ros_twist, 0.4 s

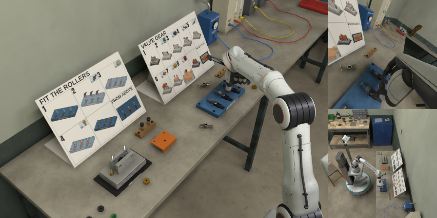R 630 -428 54, 9 2 -100, 19 -98 0, 0, tips 24 51 154, 26 80 156, 9 64 89, -14 61 79, -31 59 72. Base. Camera -52 740 1099, 51 -54 -67, -72 -69 0

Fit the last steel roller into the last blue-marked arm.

twist: {linear: {x: -0.047, y: -0.068, z: -0.043}, angular: {x: 0.00, y: 0.00, z: -0.22}}
gripper: {position: 0.000}
thumb: {thumb_x: 0.000, thumb_y: 0.000, thumb_z: 0.000}
index: {index_x: 0.000, index_y: 0.000, index_z: 0.000}
middle: {middle_x: 0.000, middle_y: 0.000, middle_z: 0.000}
ring: {ring_x: 0.000, ring_y: 0.000, ring_z: 0.000}
little: {little_x: 0.000, little_y: 0.000, little_z: 0.000}
cmd_vel: {linear: {x: 0.000, y: 0.000}, angular: {z: 0.000}}
